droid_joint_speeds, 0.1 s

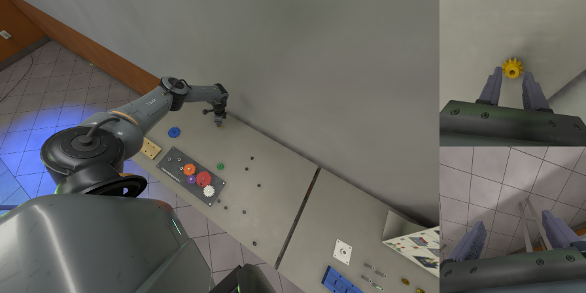R joints -37 90 -57 119 5 -28 88, 20 -440 95, 0 0 -100, 0 100 0, 94. L joints 56 41 -95 42 -53 2 50, 495 467 48, 0 -1 -100, 69 72 0, 36. Torso joints 622. Base. Head 54 69. Camera 193 45 929, 21 29 -93, 81 -59 0

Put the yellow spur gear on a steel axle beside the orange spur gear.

[0.00, 0.01, 0.00, 0.00, 0.00, 0.01, 0.01, 0.00, -0.10, -0.25, -0.05, -0.44, 0.11, 0.15, -0.12, 0.62, -0.001, 0.000, 0.000, 0.00, 0.00, 0.00]
